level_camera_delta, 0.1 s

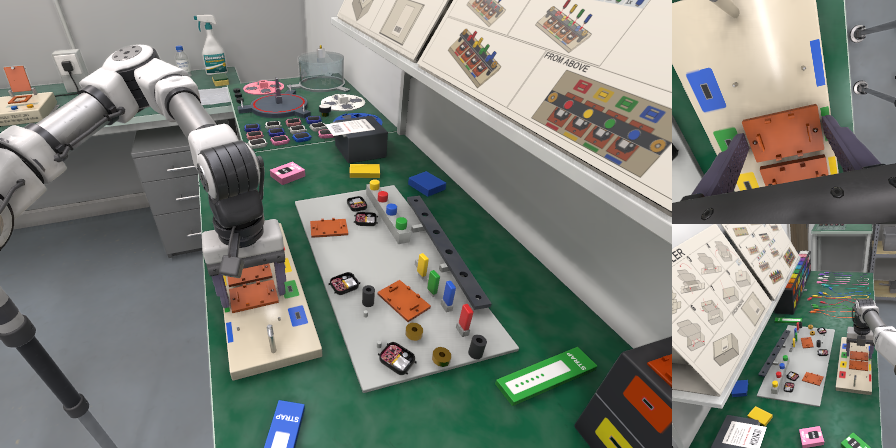R -141 474 460, 0 100 0, -96 0 -29, 79. Base. Camera 506, -1 59 80, 100 2 0

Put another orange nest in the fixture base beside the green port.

R499501500500500499509 B500500500
